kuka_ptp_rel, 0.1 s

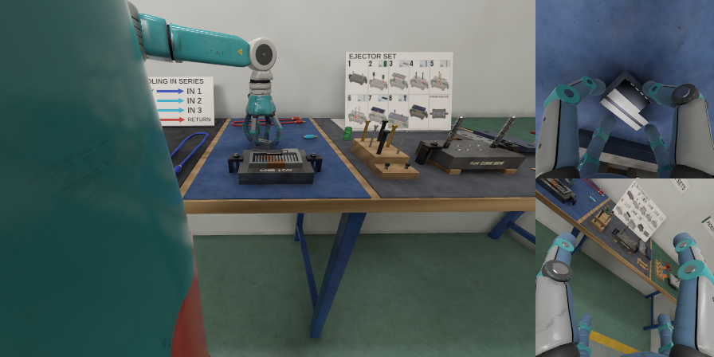R joints 19 43 36 131 -79 90 -98, 369 -310 329, 53 78 -33, 82 -58 -5, 126, tips 0 -73 123, 72 0 123, 0 72 123, -72 0 123. L joints 20 79 -25 92 -99 84 46, 395 545 32, 0 -1 -100, 83 56 0, 46, tips 0 35 123, 37 0 123, 0 -25 123, -45 0 123. Torso joints 463. Base. Head 58 32. Camera 124 76 228, 45 72 -53, 85 -53 0

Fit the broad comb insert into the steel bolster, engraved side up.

L: PTP_REL {A1 -0.03, A2 0.03, A3 0.02, A4 0.05, A5 0.01, A6 -0.01, A7 0.03}
L: GRIP(37.3)
L: SET_thumb({thumb_x 0.0, thumb_y -1.6, thumb_z 0.0})
L: SET_index({index_x -1.4, index_y 0.0, index_z 0.0})
L: SET_middle({middle_x 0.0, middle_y 1.4, middle_z 0.0})
L: SET_ring({ring_x 1.4, ring_y 0.0, ring_z 0.0})
